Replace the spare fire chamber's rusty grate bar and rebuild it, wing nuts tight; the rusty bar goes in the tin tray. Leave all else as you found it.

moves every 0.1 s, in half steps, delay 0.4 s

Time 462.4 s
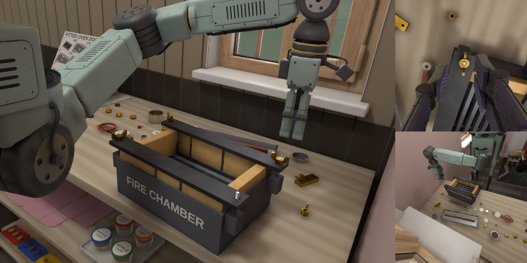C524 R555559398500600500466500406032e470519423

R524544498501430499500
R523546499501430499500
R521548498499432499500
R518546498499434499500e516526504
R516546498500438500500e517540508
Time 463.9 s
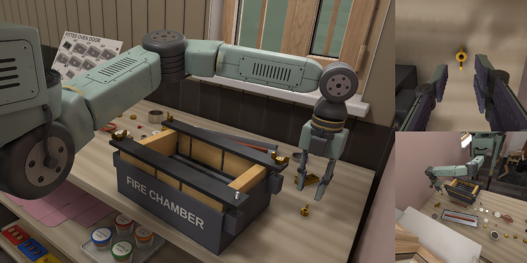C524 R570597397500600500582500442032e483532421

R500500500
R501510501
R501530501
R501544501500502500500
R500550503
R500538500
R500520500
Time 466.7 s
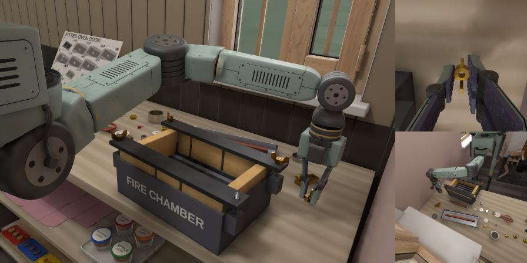C524 R571598397500600500581500442016e483532421

R410454438500502500500e448492520
R399472429499504501500e448508526
R393478427e448500520
R392480425e447482510
R390480424499502501500e448480506
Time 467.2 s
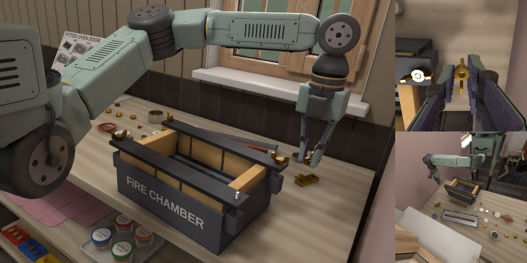C524 R561572391501600500580500441016e475518420

R400490431499504501500e459490505
R412500439e482520513
R438514455497502503500e498532514
R461520471e502524510
R483516486
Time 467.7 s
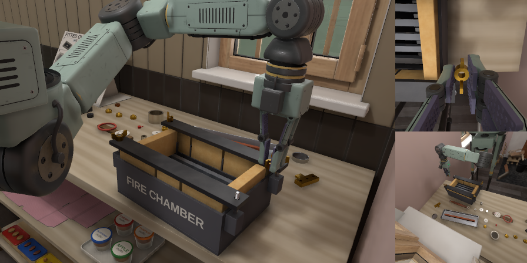C524 R534565372501600501579499439016e461516424

hold
hold
hold
R506508508
R510514515501500501500
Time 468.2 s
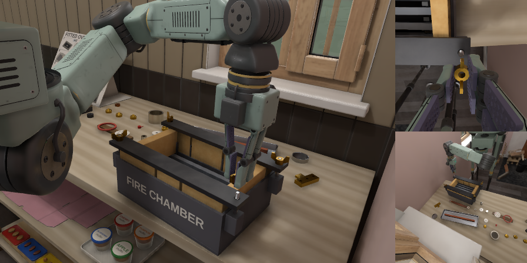C524 R520567362500600500578500437016e458520427

R512524517
R509528511
R504528504
R501522501
R500518500
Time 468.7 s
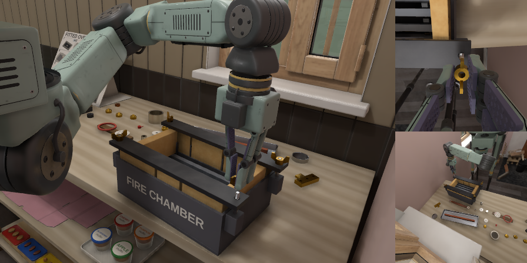C524 R521569363500600500578500437016e458521427

R500514500
R500510500
hold
hold
R501500501500500500511
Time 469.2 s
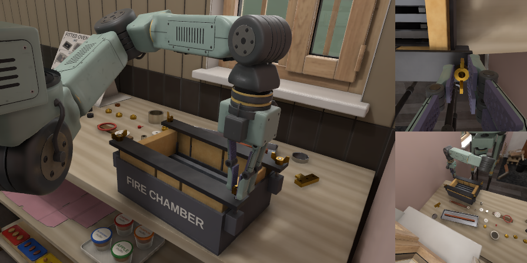C524 R522575365500600500578500437016e458523428

hold
hold
hold
hold
hold
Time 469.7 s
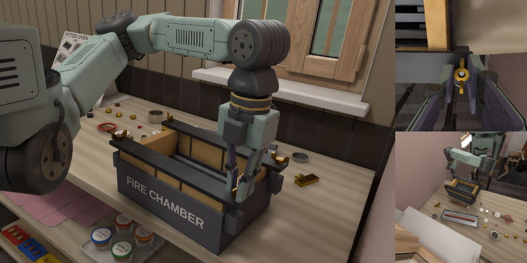C524 R522576365500600500578500437017e459523428

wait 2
R500486500
R501472499
R503468497
R508478494500500500473
R524492489
R536502488
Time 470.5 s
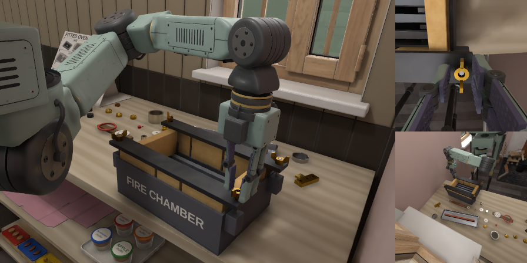C524 R522575365500600500578500437027e458523428

R534514491
R521522498e520514499
R507526501
R497522500
R483514486
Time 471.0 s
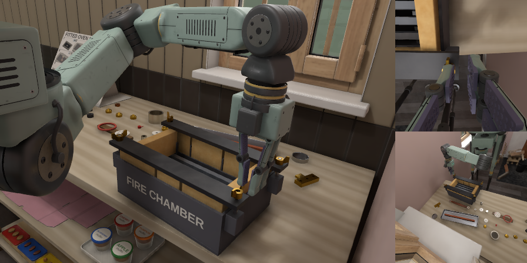C524 R527571363499600500578501437012e463520426

R469506471
R454502470
R444500480
R441500505
R448500528
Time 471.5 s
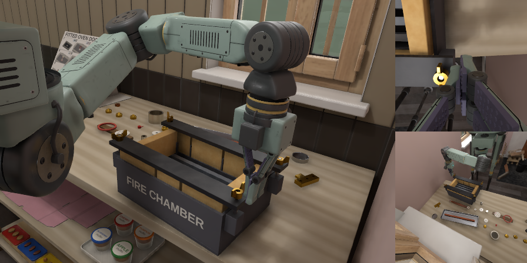C524 R527576361500600500578500437000e465523426

R476500546e450524518
R502500551
R512502534
hold
hold
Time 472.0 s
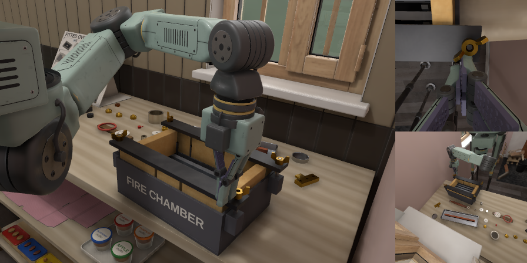C524 R514576361500600500578500437000e456522428

hold
hold
hold
R503500500
hold
hold
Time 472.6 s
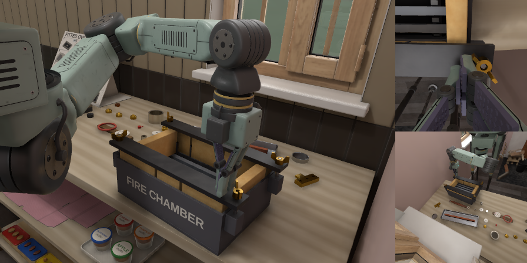C524 R515577366500600500578500437000e452525430

R501498499
hold
R504500501
R515500517
R528500532
R538502538
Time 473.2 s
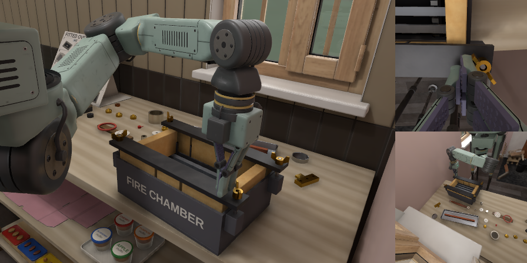C524 R516577366500600500578500437000e452525430

R542502531
R548500504
R546500472
R530500448e556490484
R508500439e545488485
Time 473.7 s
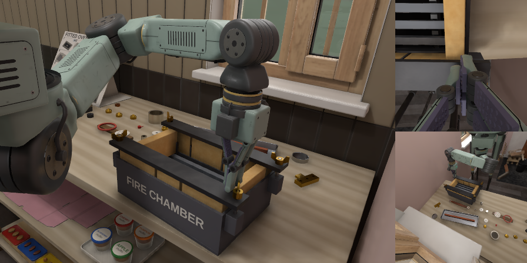C524 R521577371500600500578500437000e453526430

R486500442e527490489
R469500451
R454500467
R441500481
R441500505
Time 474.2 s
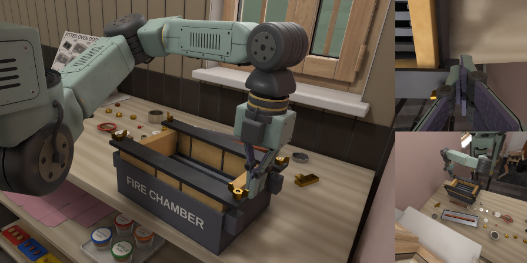C524 R529577365499600500578501437000e464524427

R448502528
R477502545
R506500552
R527500550e489520509
R535500547
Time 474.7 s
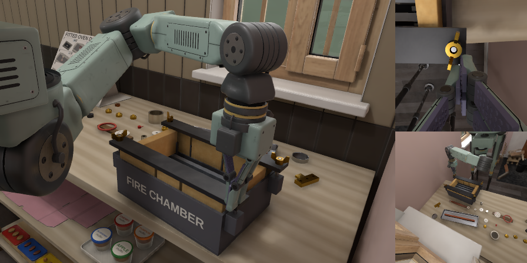C524 R517577358500600501578500437000e460522427

R541502541
R545500531
R547500503
R547500473
R530500448
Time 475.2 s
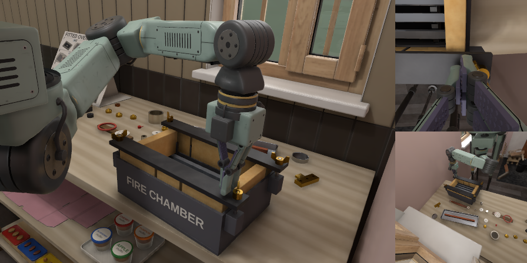C524 R518577369500600500578500437000e453527430

R509500437
R486502442
R470500453e511494494
R454500467e489498503
R443500479e476502508
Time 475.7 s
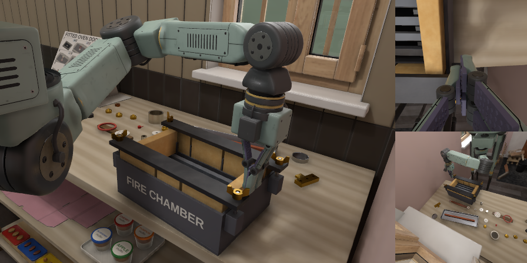C524 R529577368499600500578501437000e462526428

R439500503
R447500527
R476502546
R506502552
R527502550
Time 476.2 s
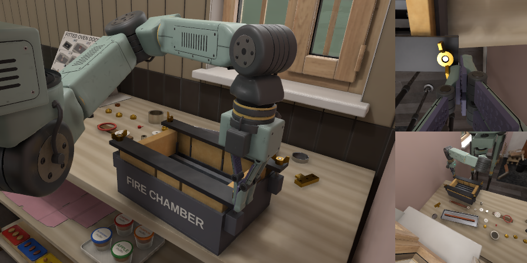C524 R521577357500600501578500437000e464524427

R535500547
R541500541
R545500531
R548500501e539502493
R546500472e556496487
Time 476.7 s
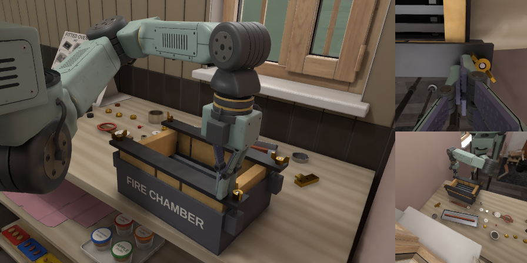C524 R516577367500600500578500437000e453527430

R531500450
R509500437
R484500441
R473496453
R482482472
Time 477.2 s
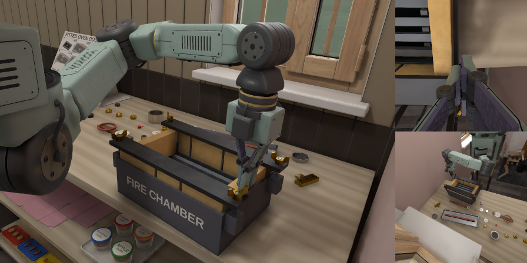C524 R527577371499600500578501437000e460528429

R494468489499500499532
R495466511
R487476526
R483490530
R487502526
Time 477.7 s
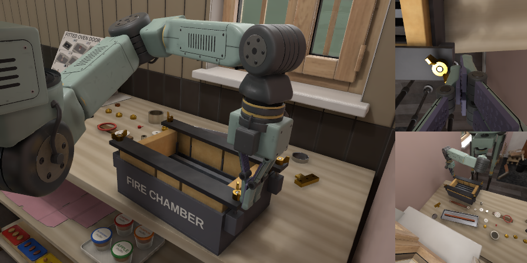C524 R526576359500600500578500437000e466524426

R492504517
hold
hold
hold
R500500500501492501500
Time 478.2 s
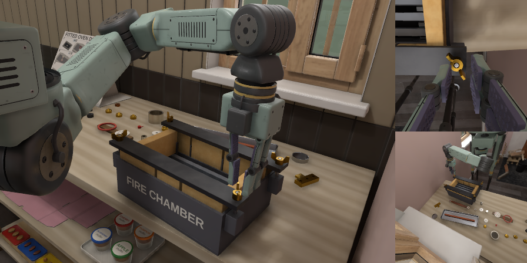C524 R523571364501600500578499437028e460523428

R500502500501482501500e501496499
R500502500500466500500
R500502500500450500500
R500502500500440500500
R499502499500440500500e494490497
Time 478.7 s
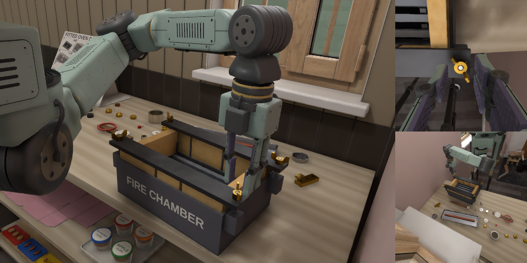C524 R522572365500600500579500439032e459523428

R499506501500452500500e503516506
R500512500500466500500
R500522500
R499528499500494500468
R500520500
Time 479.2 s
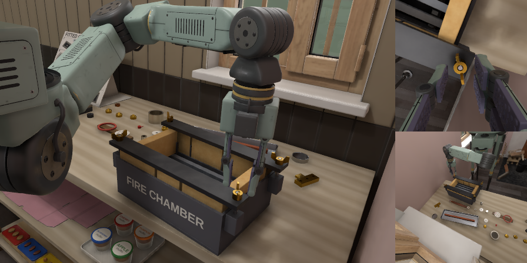C524 R522572364500600501597500477032e457519426

R500508500
R500500500
hold
hold
hold
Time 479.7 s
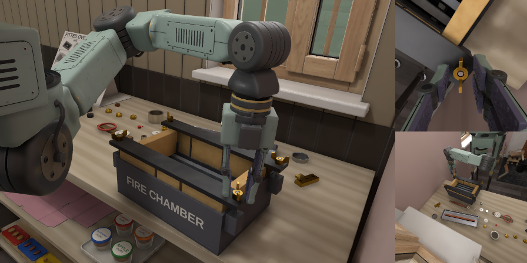C524 R522577364500600500600500492026e458522427

hold
hold
hold
R503500500499532499500e509522505
R503500500499562499500
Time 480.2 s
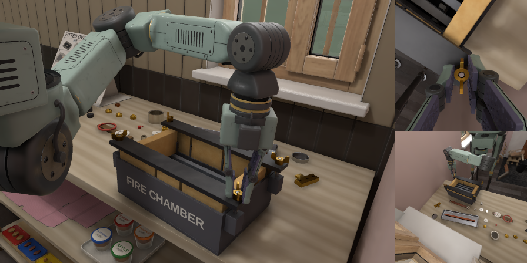C524 R522577365499600500600501492016e458522427

R503500500499578499500
R503500500500580500500e517538508
R501500499500582500500
R501500499500582500500e504508501
R501500499499582499500
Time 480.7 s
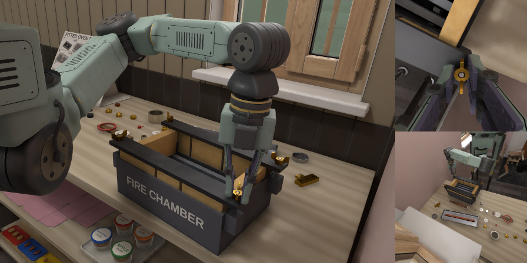C524 R522577365499600500596501472016e459525428

R503500500499580499500e504512501
R503500500500580500500e500496500
R503500500500578500500
R501500501500560500500
R501500501500542500500
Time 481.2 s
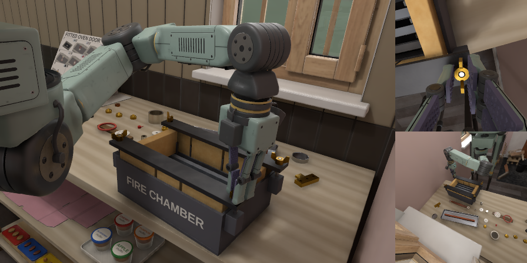C524 R522577364500600500556501417015e461531430

R500500500500532500500
R500500500500492500500
hold
hold
hold
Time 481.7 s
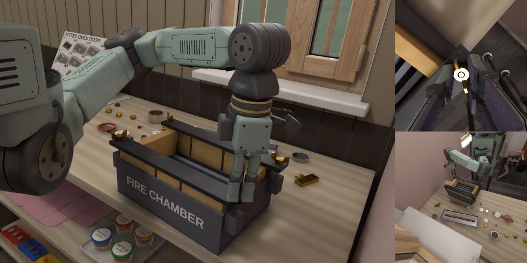C524 R522577364500600500504500400016e463533430

hold
R500500500500498500511
hold
hold
hold
R500500500
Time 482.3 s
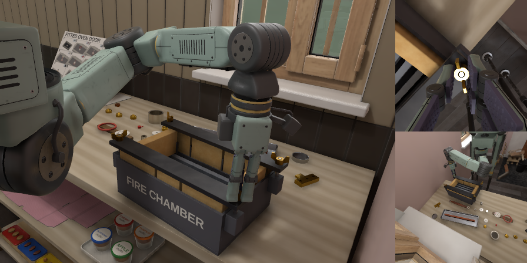C524 R522577364499600500507500400016e462532430

hold
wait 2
R500482500
R500462500
R500430500501498499500
R496408504500496500506
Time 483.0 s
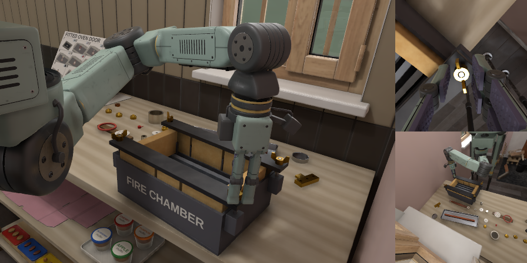C524 R522577364499600500508500400027e462532430

R478410518500490500500e473466497
R456434535500484500500e439478506
R431472559500478500500e387476509
R410496575500474500500e356496513
R399510584499472501500e333502502
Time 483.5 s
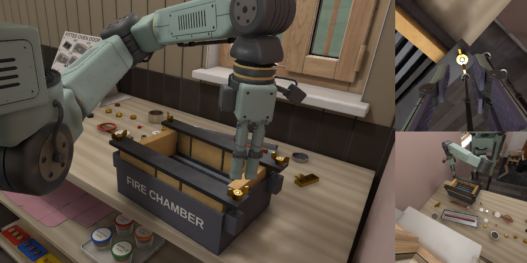C524 R522562365500600500510500400031e462525428

R395514585499472501500e327508485
R395514588501472501500e321500463
R395512585501472501500e330500444
R396512587500472503500e344506432
R394512587500472503500e355504418
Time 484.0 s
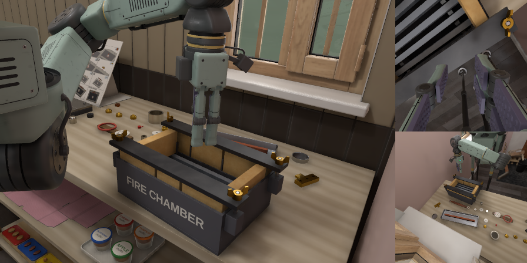C524 R501557382501600500530500405033e433522430

R395512585500472500500e371504409
R401514582501474501500e391500408
R414526570501476501500e420504422
R434540556501480501500e443496432
R463544534501486501500e466496457
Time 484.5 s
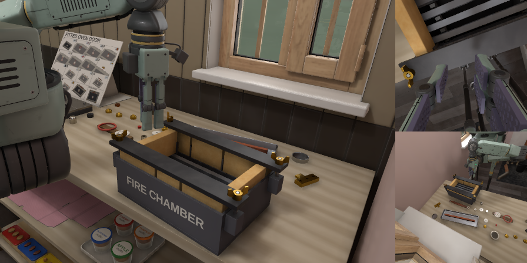C524 R474561403500600500553500415033e391524415

R483540515501490501500
R497526506
hold
hold
hold
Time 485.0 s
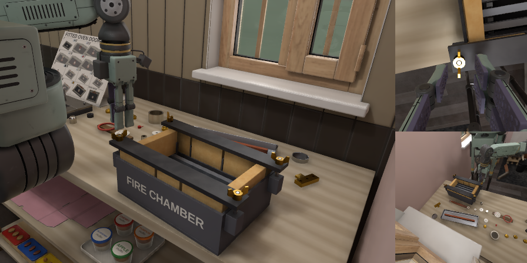C524 R457569417500600500567500426033e371524396

R501512499500502500500
R501522499
R500528500
R500526500
R499518499
hold
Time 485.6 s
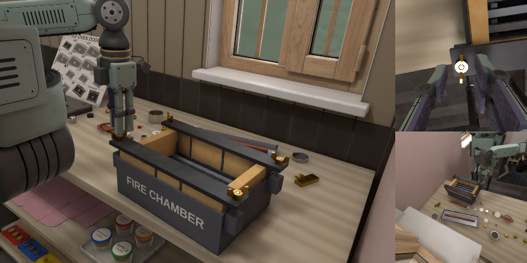C524 R457572417500600500568500426033e370526396

R500500500
R500500500500500500467
hold
hold
hold
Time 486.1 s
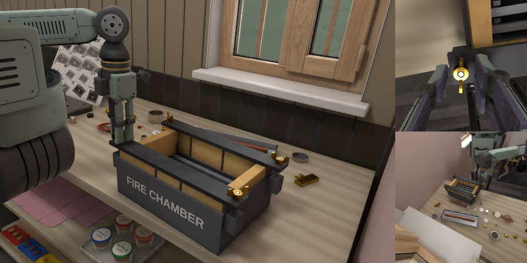C524 R457577417500600500567500426033e370528396

hold
hold
hold
hold
hold
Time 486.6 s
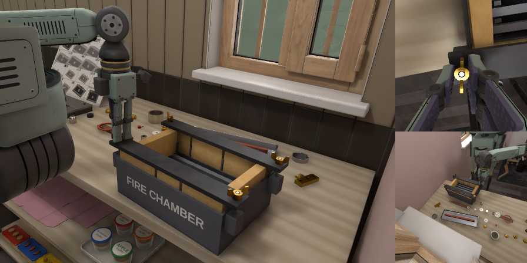C524 R457577417500600500567500426016e370528396

hold
R503500500500532500500
R503500500500562500500
R503500500500580500500e503518511
R503500500500578500500e500504503
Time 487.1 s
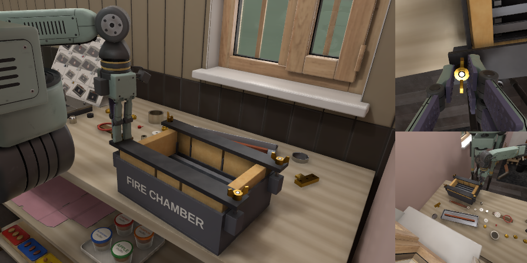C524 R457577417500600500567500426015e370528396

R500500500500562500500
R500500500500542500500e501502501
R500500500500490500500e500494497
Re501496499
hold
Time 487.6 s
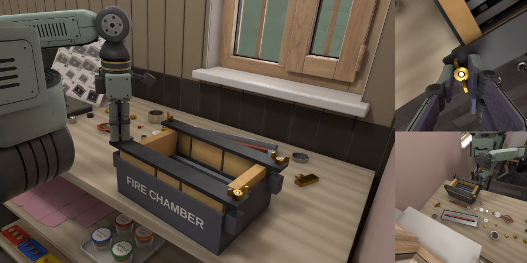C524 R457577417500600500527500404016e370531398

hold
hold
R500500500500498500511
hold
hold
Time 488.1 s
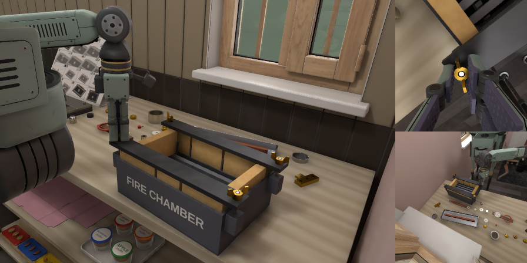C524 R457577417499600500521501402016e370531398

hold
hold
hold
hold
hold
